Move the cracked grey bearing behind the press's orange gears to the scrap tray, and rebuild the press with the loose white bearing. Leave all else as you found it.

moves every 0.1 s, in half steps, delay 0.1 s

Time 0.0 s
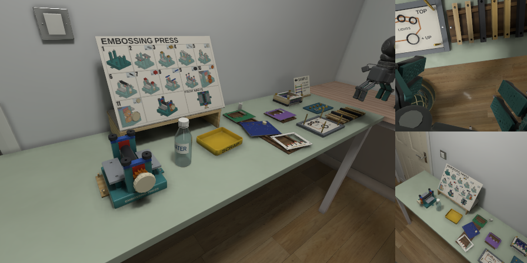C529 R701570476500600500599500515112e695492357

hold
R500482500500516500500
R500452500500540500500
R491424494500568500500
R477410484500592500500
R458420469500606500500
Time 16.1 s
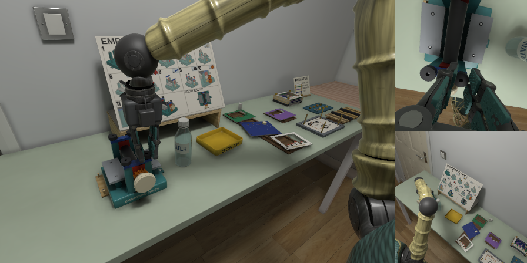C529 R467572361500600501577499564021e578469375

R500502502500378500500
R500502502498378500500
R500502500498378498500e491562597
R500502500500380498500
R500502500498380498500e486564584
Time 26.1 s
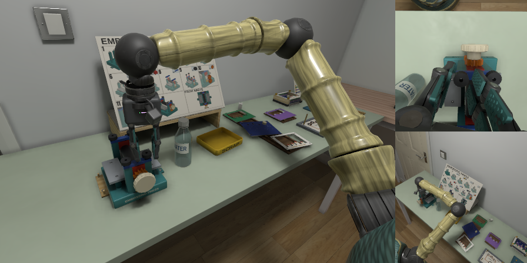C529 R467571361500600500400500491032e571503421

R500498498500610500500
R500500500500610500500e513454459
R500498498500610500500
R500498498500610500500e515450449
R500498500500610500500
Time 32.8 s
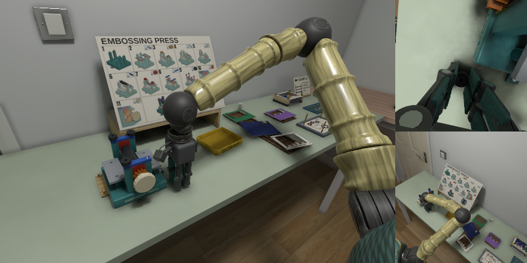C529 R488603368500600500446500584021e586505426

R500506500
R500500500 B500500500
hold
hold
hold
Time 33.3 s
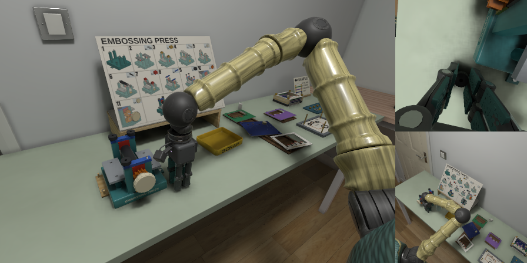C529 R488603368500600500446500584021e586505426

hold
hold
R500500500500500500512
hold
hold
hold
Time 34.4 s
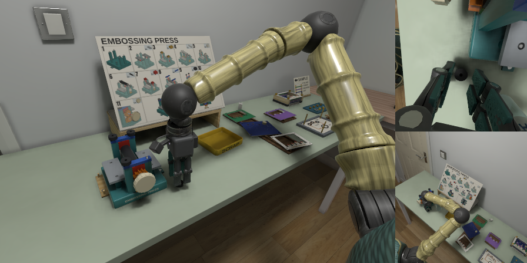C529 R488594368501600500475500597033e590496419

R500424500500614500500e534426427
R497426496500614500500e528424416
R493432493502614500500e522426407
R487438494502612500500e510430399
R480448491500612500500e500438396
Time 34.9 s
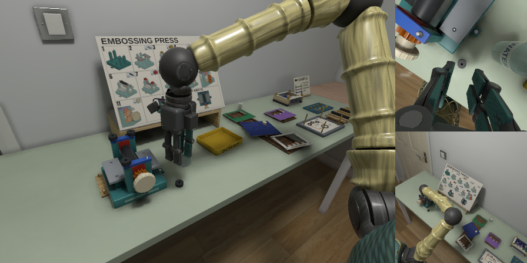C529 R487574367500600500573500568033e597476396

R473456486500610500504e489452415
R465464484500610500500e475464425
R456474481500614500500e462466413
R449484475502614500500e450464389
R442490472502614500500e439466373
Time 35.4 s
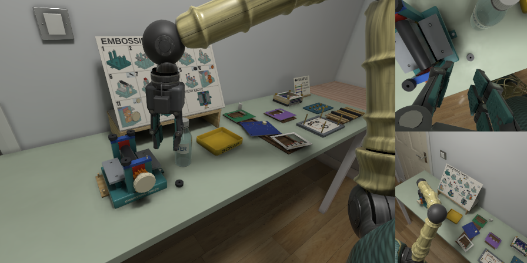C529 R478564364501600500595499469037e589465370

R436496471500614502500e430474366
R432500469500612502500e425486365
R432500469502608502500e424500371
R440504472502596502500e432508390
R462510482500570502500
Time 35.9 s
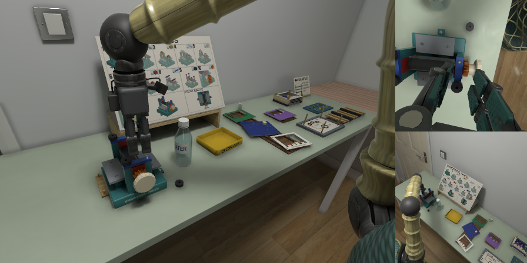C529 R460564355501600501520500402037e569462336

R482512493500550502500e468508435
R491512497500536500500e471510426
R495508497500520500500e480508445
hold
hold
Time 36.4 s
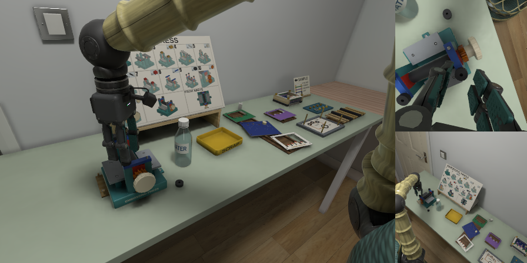C529 R456566353501600500483500401037e563464321

hold
R500522498500500500497e489506482
R500538502e478510467
R498532502e482508477
R498512502
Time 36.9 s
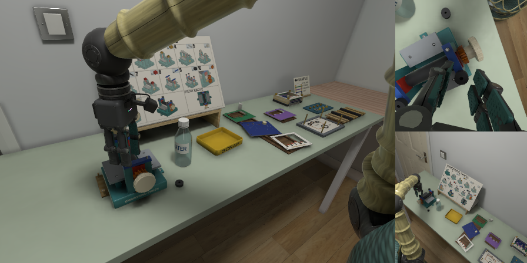C529 R456571354501600500483500401037e560466317

R502502500500500500475
hold
hold
hold
hold
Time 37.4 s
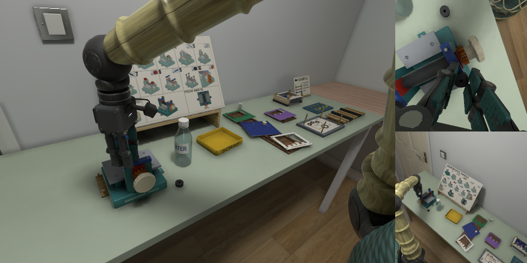C529 R456572353501600500483500401021e560466317

R501500504500492502500
R501500504500450500500
R501500504500404500500e522490592
R501500504500384500500
R501498504500382500500e522498624
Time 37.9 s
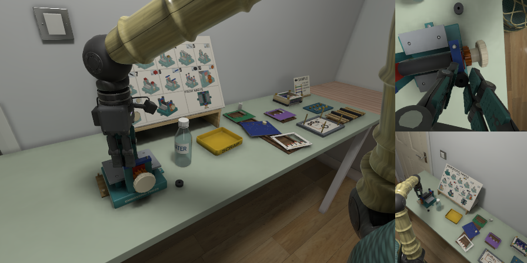C529 R456572353501600500530500405021e563464332

R501498504498380500500
R501498504498380500500
R501498504498382500500e511524622
R500498502498380498500
R501498504498380498500e501538620
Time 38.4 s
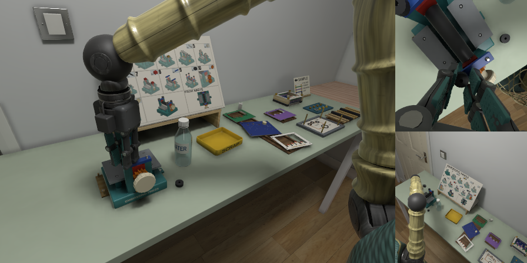C529 R456572353500600501599500486021e567468364

R500498502500380500500
R500498502500380500500e495548607
R500498502498382498500
R500498502498382498500e490556593
R500498502500382500500
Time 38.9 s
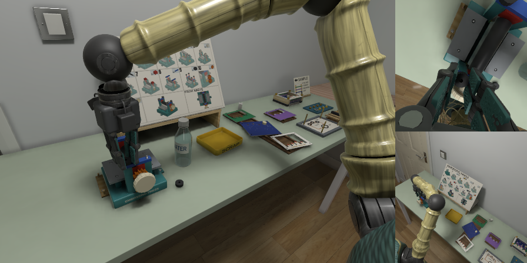C529 R456572353500600500555500583021e565481391

R500498502500380500500e487558577
R500498502500380500500
R498498502498384498500e485556562
R498498502498388498500
R498498502498388500500e485554551
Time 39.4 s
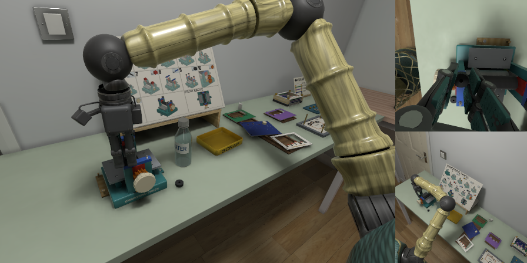C529 R456572353501600500449500586021e561495408

R498498502500388500500
R498498502500388500500e483552542
R498498502500390500500
R498498502498392500500
R498498502500392500500e485544529
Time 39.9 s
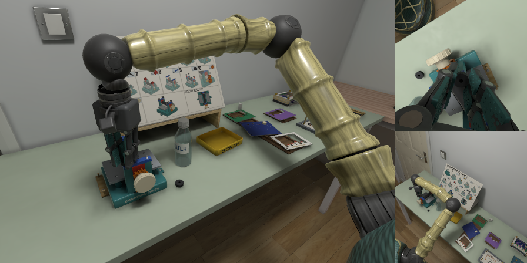C529 R456572353500600500400500499021e557508418

R498498502500392500500
R498498502500392500500e484542523
R498498500500392500500
R498498500500392500500e483540519
R498498500500392500500
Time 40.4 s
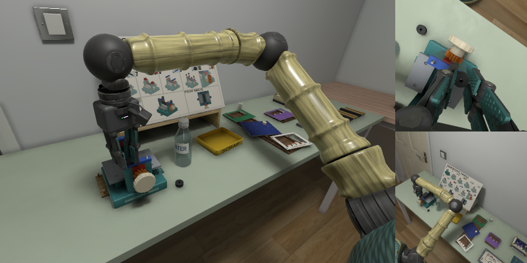C529 R456572353500600500448500414021e553519424

R498498500500392500500
R498498500500396500500e484534513
R498498500500428500500
R498498500500470500500
hold
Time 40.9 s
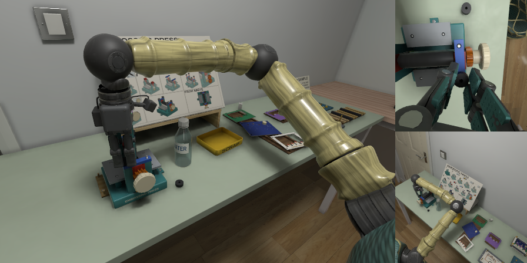C529 R456572353500600500528500404021e550526427

hold
R498496500500504500511
R498496500500514500500
R498496500500550500500
R499500496500586500500e508474488
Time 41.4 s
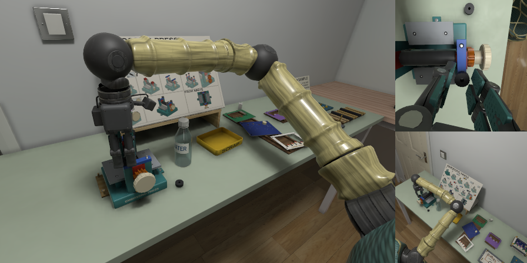C529 R456572354500600500520500402032e551524426

R501498496500604500500
R502500498500608500500e513466483
R502500500500608500500
R500500500500608500500e513464481
R500498500500606500500
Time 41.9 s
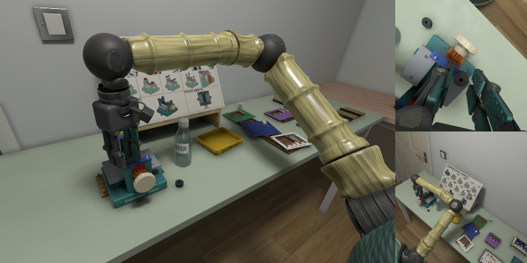C529 R456572353500600500430500429032e554515422

R500498500500606500500e514462477
R502498498500608500500
R500500500502608500500e514460473
R500498500502608500500
R500500498500608500500e514456467
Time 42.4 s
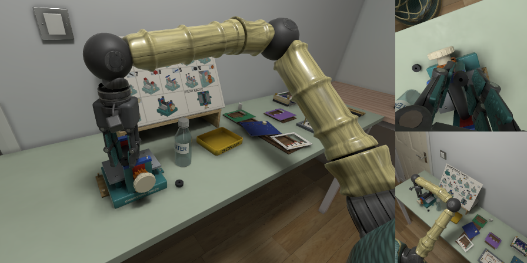C529 R456572354500600500403500522032e558503415

R500498498500610500500
R500498500500612500500e517454458
R500498500500614500500
R502498500500614500500e517450448
R502498500502616500500e516446442
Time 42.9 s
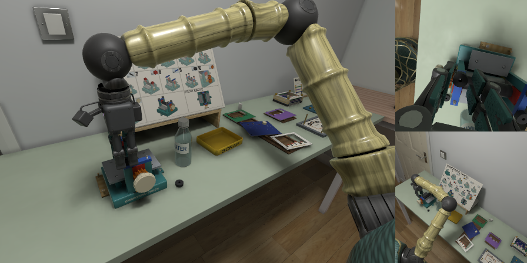C529 R456572354501600499472501596032e563490402

R500500500502618500500
R500500498502618502500e513446427
R500498498500618502500
R500498500500618500500e510450417
R500498500500616500500
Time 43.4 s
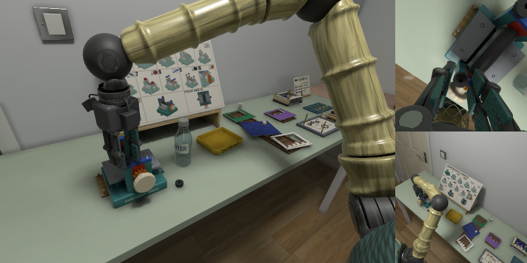C529 R456572354500600500574500567032e566476382

R500500498500618500500e505456402
R502500500502618500500
R500500500502618500500e497468393
R500498498500618500500
R500500500500616500500e491478390
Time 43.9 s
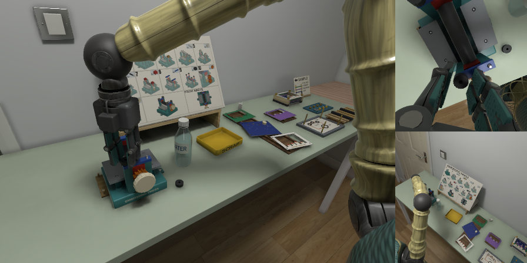C529 R456572354500600500593500463032e566466353

R502500500502618500500
R500500500502618500500e483494383
R500498500502618500500
R500500502500614500480e478508390
R500500498500574502500
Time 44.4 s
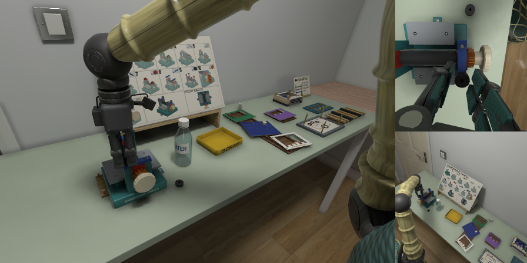C529 R456571354501600500507500400032e561465322

R500502498502520500500
R501502504502462500500
R501502504500416500500e519490586
R501502504500390500500
R501502504500380500500e522500622
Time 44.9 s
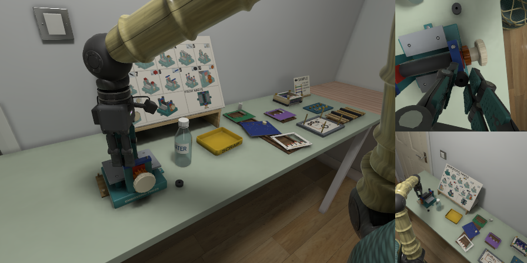C529 R456572353500600500526500403021e563464332

R501502504500378500500
R501502504498380500500e514516627
R500500502498380498500e511524628
R500500502498378498500
R500500502498378498500e501538620
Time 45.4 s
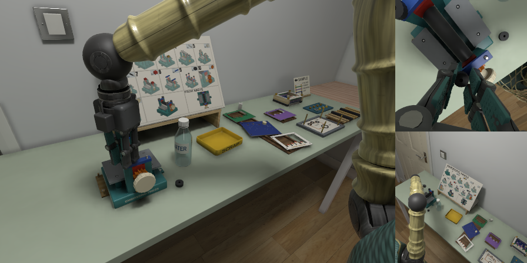C529 R456572353500600501598500481021e567468364

R498500502498378500500
R498500502498380500500e495550611
R498500502500380500500
R498500502500378500500e490556595
R498500502498378500500
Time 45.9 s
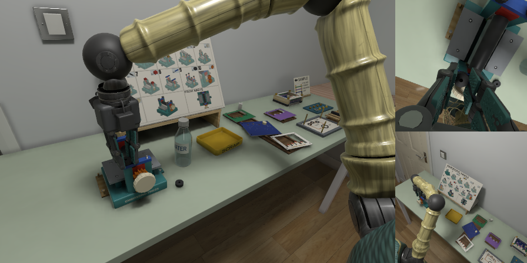C529 R456572353500600501560499580021e565481390

R498500502498380498500e486560580
R498500502500380500500
R498500502498380500500e485560566
R498500502498382500500
R498500502498384500500e483556554
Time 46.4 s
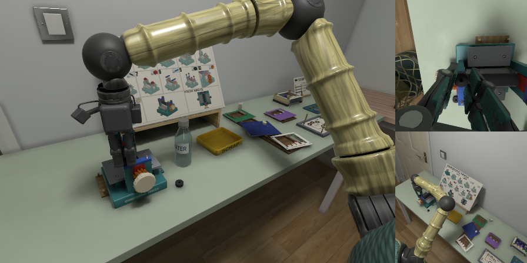C529 R456572353501600500454500589021e561495408

R498500500498386500500
R498500500498386500500e483554544
R498500500498388500500
R498500500498390500500e484550535
R498500500498392500500
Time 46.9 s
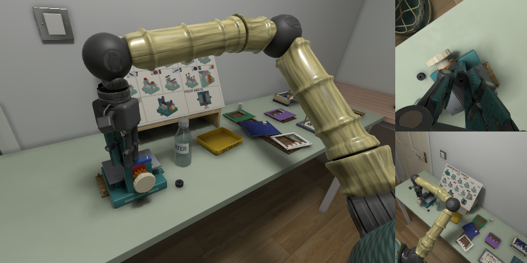C529 R456572353500600500400500503021e557508418

R498500500500392500500e485544527
R498500500500392500500
R498500500498392500500e484542523
R498500500498390500500
R498500500500390500500e485540519
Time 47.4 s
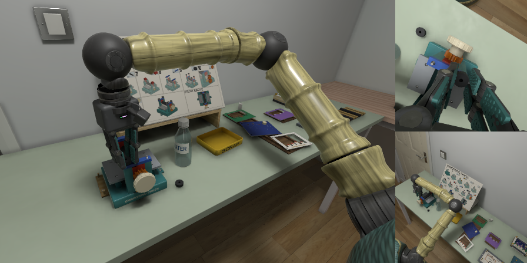C529 R456572353500600500444500417021e553519424

R498500500500390500500
R498500500498392500500e484538515
R498500500498420500500
R498500500500462500500
hold
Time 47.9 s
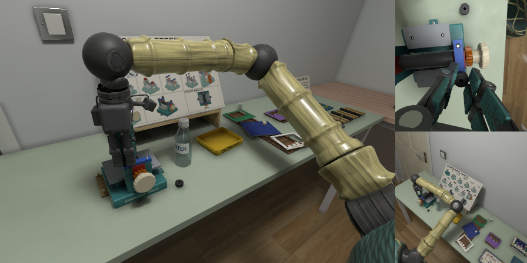C529 R456571353500600500527500404021e550526427

hold
R498498500500502500510
R498498500500512500500
R498498500500548500500e508488497
R500498498500586500500
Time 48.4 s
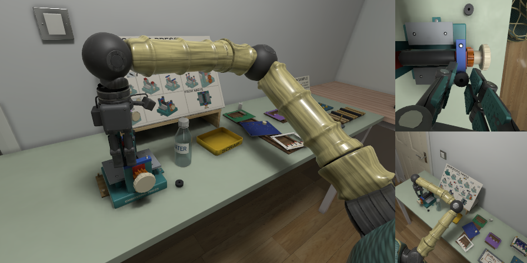C529 R456571353501600500520500402031e550525426

R500498500500604502500e514468487
R502498500500608502500
R502500500500608500500e516466485
R500498500500608500500
R500498500500608500500e515464481
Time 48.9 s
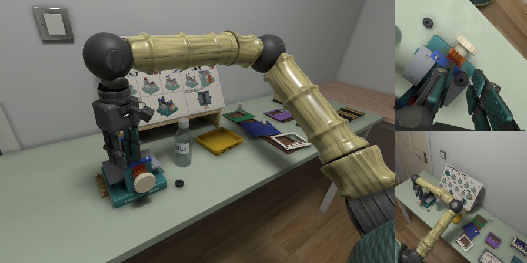C529 R456571353500600500430500428031e554515422

R500498500500608500500
R500500500500608500500e514460475
R500500498502608500500
R502498498502608500500e515458471
R500498500500610502500
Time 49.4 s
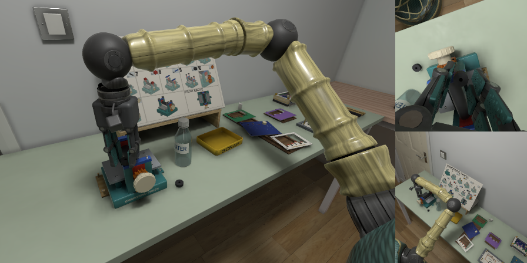C529 R456572353501600500403501522031e558504415

R500500500500610502500e516456467
R502498500500612500500
R500498498500612500500e514452455
R500498500500614500500
R500500500500616500500e514448441
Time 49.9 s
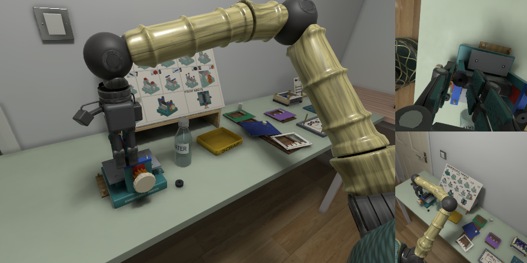C529 R456571354500600500471500596031e563491403

R500498498502618500500
R500498498502618500500e512448429
R500498500500618500500
R500500502500618500500e512450419
R502500500500618500500
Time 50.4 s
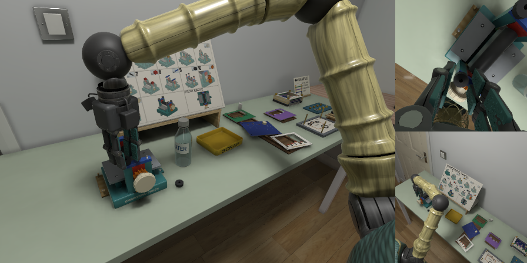C529 R456571354500600500574500567031e566476383

R502498498502618500500e506454406
R500498500502618500500
R500500500500616502500e500466394
R500500498500618502500
R502500498502618500500e490478386
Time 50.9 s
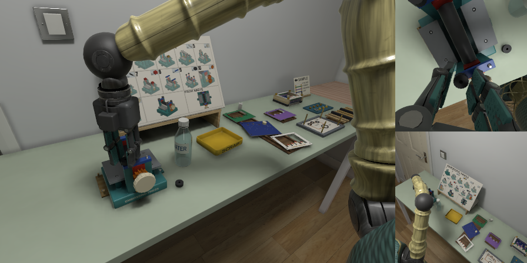C529 R456571354500600500593500463031e567466355

R500500500502618500500
R500500500500618500500e484492385
R500498500500618500500
R500500500500612500481e476506388
R500502498502574500500
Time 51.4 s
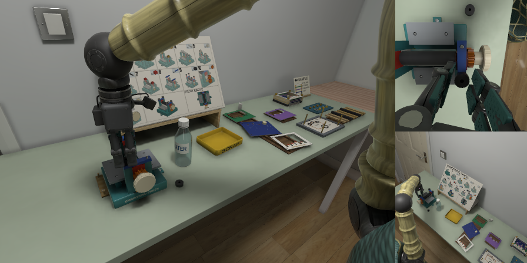C529 R456571354500600500507500400031e562464324

R500502500502522500500
R501500504500462500500e509496541
R501500504500414500500
R501500504500390500500e522496612
R501500504500382500500
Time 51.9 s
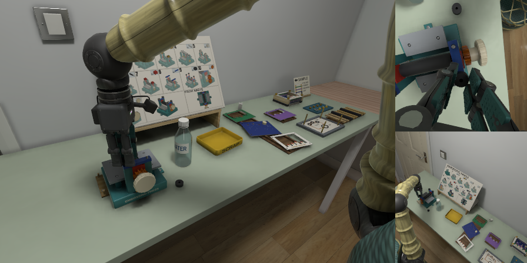C529 R456571353500600500526500403021e564464334

R501500504498380500500e518510627
R501500504500380500500e513518628
R501500504498380500500
R500500502498378500500e505532621
R500500502500380500500
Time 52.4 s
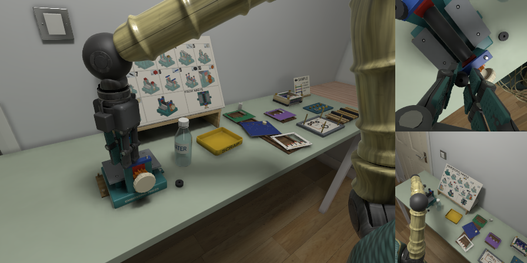C529 R456571353500600500598500481021e567469366

R500500502500380500500e497546610
R498500502500378498500
R499500504500380498500e489554597
R498500502500380500500
R498500502500380500500e488556583
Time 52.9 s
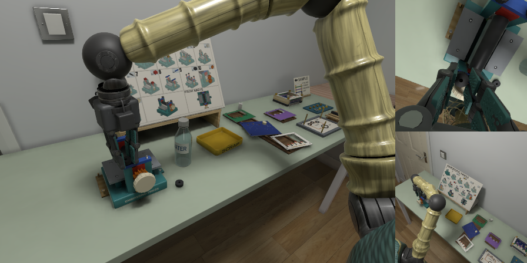C529 R456571353500600500560499580021e565482392

R498500502500380500500
R498500502498378500500e486558570
R498500502500382500500e483558562
R498500502500384500500
R498500502498386500500e484554548
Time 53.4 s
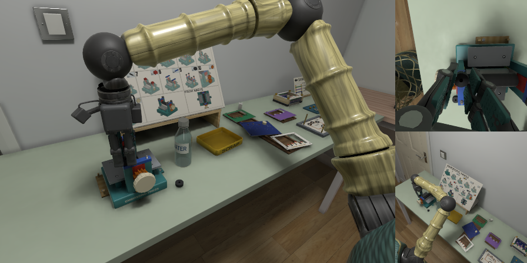C529 R456571353500600501454500589021e561496409

R498500500500386500500
R498500500500388498500e481552540
R498500500500390498500
R498500500498390500500
R498500500500390500500e483546529
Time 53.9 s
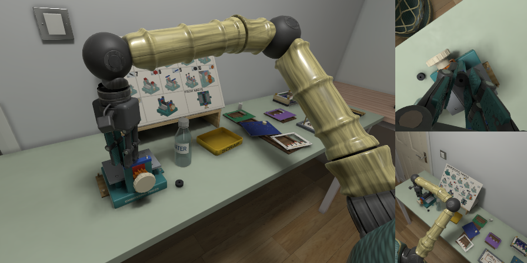C529 R456571353500600500400500504021e557508418

R498500500500392500500
R498500500500390500500e484544525
R498500500500390500500
R498498500500392498500e485538519
R498496500500392500500
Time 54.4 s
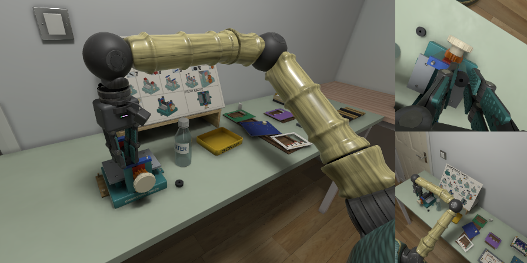C529 R456571353500600500445500417021e552519424

R498492500500392500500e486534515
R498486500500394500500e486532513
R498484500498420500500e489522508
R498484500498462500500
hold
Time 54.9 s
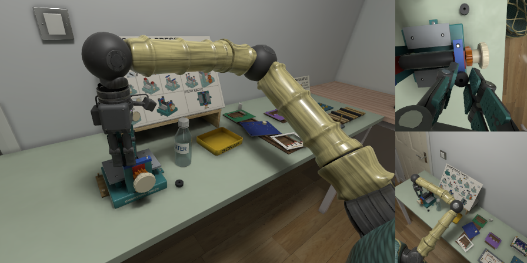C529 R456571353501600500527500404021e549527427

hold
R498482500500502502510
R498482500500512502500
R498488500500548502500
R498496500500584502500e511476492
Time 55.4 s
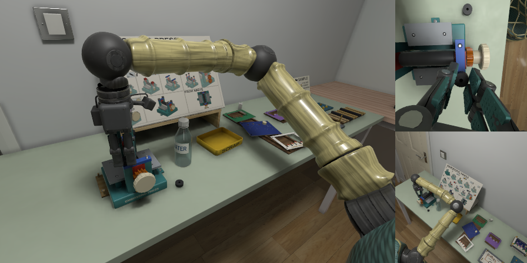C529 R456571353501600500513500401021e550525426

R498498500500602502500
R498498500500608500500e516466485
R502500498500608500500
R502498500502608500500e515464483
R500498500502608500500
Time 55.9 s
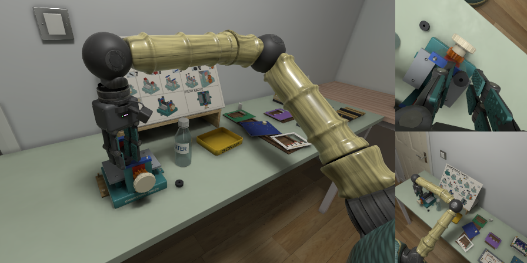C529 R456571353500600500424500434031e554516423

R500500500500608500500e515462479
R500500498500608502500
R500498500500608502500e516460475
R502496500500608500500
R500498500500612500500e515458469
